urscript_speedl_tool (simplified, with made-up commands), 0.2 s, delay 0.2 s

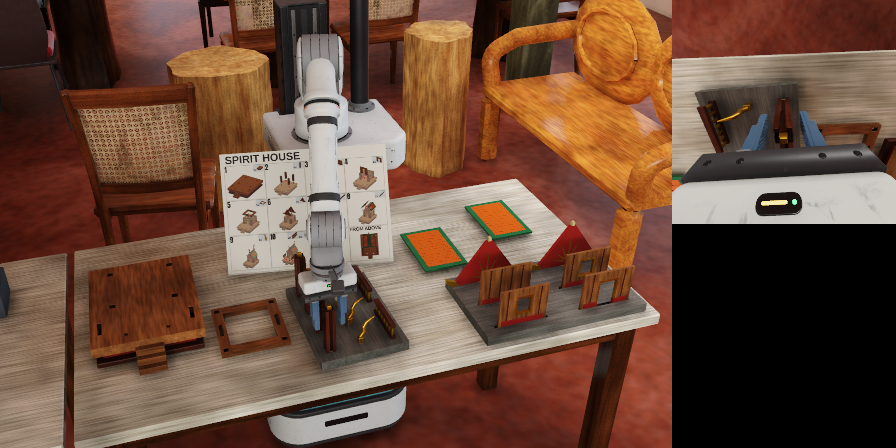R -35 1003 1255, 0 100 -1, -94 0 -33, 44. Base. Camera 1105, -1 52 85, 100 2 0

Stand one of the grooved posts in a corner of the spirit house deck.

speedl(in_tool([0.001, 0.000, 0.002, 0.00, 0.00, 0.00]), a=5)
rq_move(245)
set_base([0.000, 0.000, 0.00])
